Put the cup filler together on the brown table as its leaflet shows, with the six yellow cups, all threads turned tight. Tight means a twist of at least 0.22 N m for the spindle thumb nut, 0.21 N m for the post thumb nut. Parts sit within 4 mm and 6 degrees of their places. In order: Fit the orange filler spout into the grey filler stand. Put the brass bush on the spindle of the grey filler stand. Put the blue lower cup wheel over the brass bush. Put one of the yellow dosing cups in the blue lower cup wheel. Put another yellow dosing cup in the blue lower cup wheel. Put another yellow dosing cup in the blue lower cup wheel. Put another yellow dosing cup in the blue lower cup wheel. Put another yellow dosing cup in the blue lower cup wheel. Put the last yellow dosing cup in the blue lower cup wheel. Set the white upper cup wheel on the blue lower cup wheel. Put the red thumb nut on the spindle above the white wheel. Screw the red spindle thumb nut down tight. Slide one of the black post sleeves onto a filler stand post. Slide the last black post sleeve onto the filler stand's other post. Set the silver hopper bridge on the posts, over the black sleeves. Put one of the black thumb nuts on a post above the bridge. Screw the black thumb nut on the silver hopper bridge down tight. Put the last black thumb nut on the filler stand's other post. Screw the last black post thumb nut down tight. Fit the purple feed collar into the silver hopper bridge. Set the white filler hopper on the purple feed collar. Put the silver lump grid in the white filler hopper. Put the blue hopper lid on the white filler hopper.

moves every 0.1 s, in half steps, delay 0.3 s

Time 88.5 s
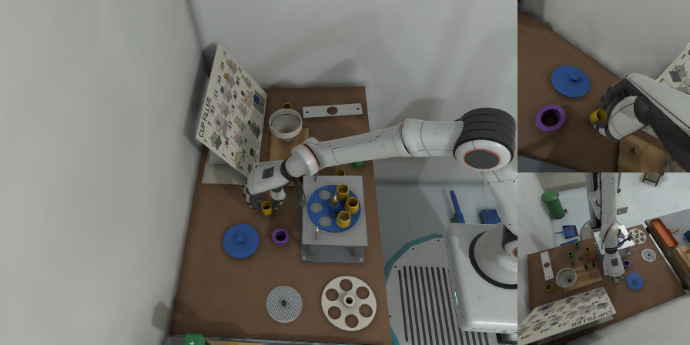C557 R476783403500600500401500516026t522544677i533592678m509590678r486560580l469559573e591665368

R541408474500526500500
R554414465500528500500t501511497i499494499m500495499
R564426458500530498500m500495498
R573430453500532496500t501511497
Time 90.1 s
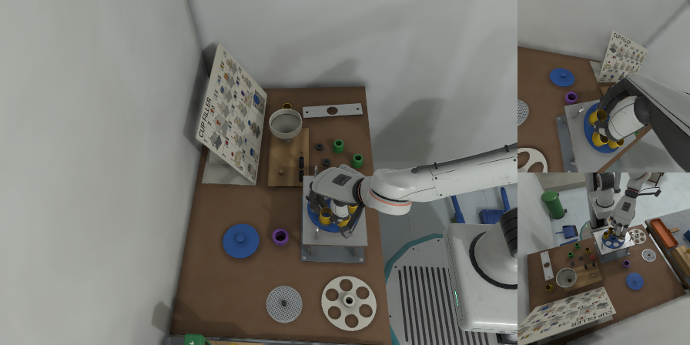C557 R520745374498600501435498576025t522544677i533591678m509589678r485561580l469560572e644649349

hold
R502504500500500502500
R502508500502500504500
R502510502
R500508504
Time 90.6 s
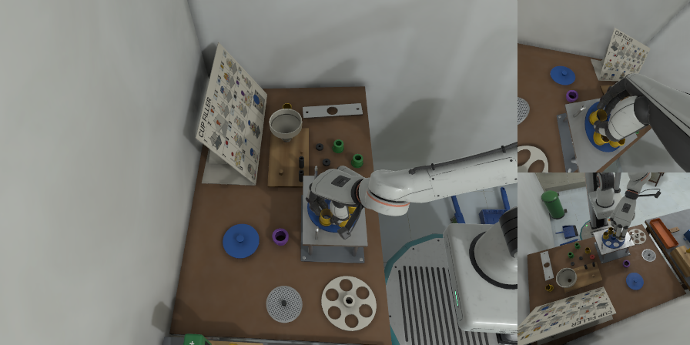C557 R520746374500600501435500576025t522544677i533591678m509589678r485561580l469560572e643649349

R500508504
R502506502
R502506502
R502506500
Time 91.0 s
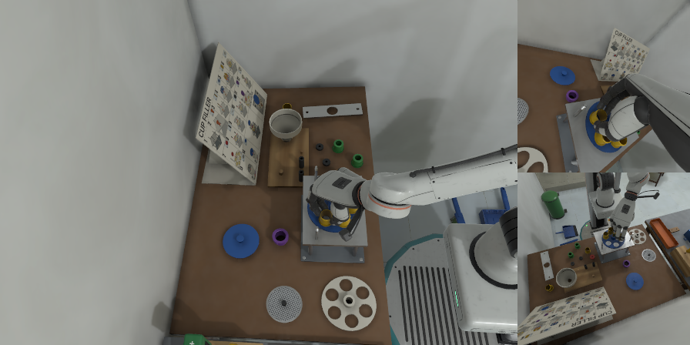C557 R520748374498600501435498576025t522544677i533591678m509589678r485561580l469560572e643649349

R502506500
R502504500
hold
R500500500
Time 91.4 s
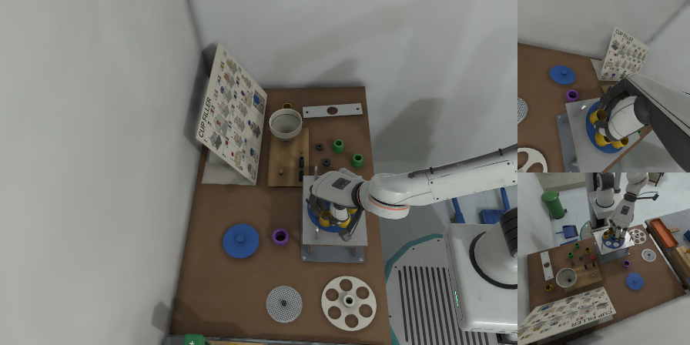C557 R520750375498600501435498576025t522544677i533591678m509589678r485561580l469560572e642649349

hold
hold
R502498500500500502500t500509498i500496499m500496499
Rt500503500i500499500m500499500
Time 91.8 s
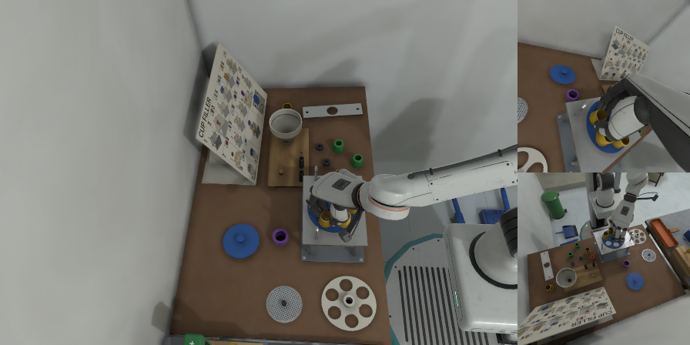C557 R520751375498600501435498576025t522544677i533591678m509589678r485561580l469560572e642649349

Rt500499500i500501500m500501500
Rt500499500m500501500
Rt500498500i500502500m500502500
Rt500498500i500502500m500502500
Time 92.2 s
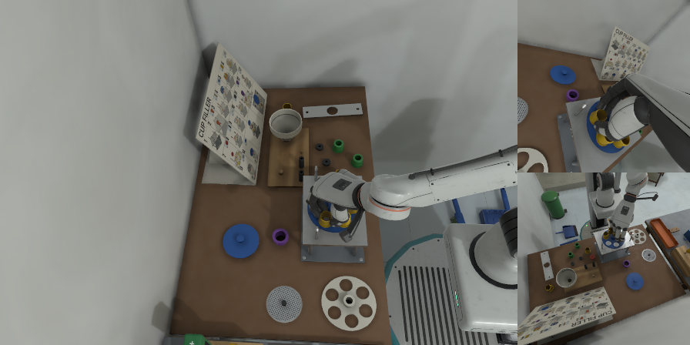C557 R520751374497600501435497576026t522544677i534592678m509590678r485561580l469560572e643649349

Rt500497500i500503500m500503500
Rt500497500r500499502l500499502
Ri500500499m500502500r500500505l501497507
Ri500499500r500498505l501498505
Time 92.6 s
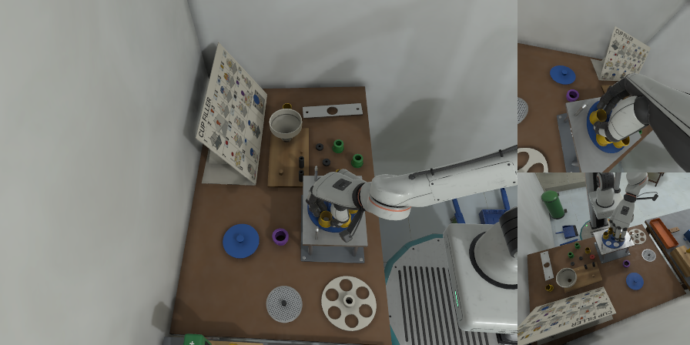C557 R520751374497600501435497576030t521541677i534594678m509592678r485561580l469560572e643649349

R500496500t500498500i500501500m500502500r500497509l502497505
R500476502t500493500i500507501m500507500r500498507l501498504
R499454506t500493500i500507500m500507500r500501505l501498504
R498432524r500500503
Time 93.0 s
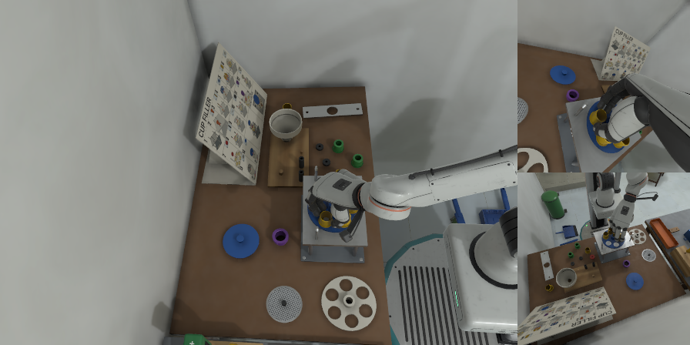C557 R520751374497600501435497576035t521538677i534595678m509595678r485560583l469557577e643649349

R495428546500498498500l501500502
R491440571500496498500r500499502l500501502
R487460591500494500500
R484478603500494500500
